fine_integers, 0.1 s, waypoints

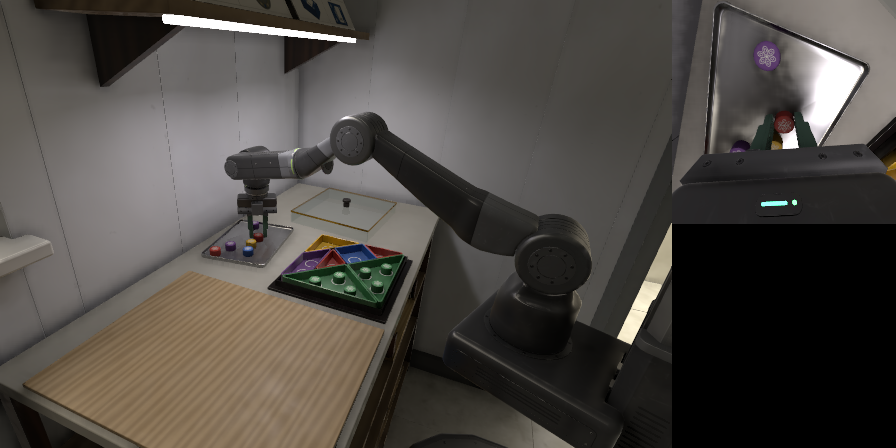R 798 146 27, 0 0 -100, -56 -83 0, 29. Base. Camera -76 727 548, 63 -66 -42, -71 -71 6
79838,14595,2676,-30041,9179,12,2902,0,0,0

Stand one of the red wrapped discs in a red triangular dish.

79821,14487,3457,-30038,9161,-35,2496,-16,-16,0
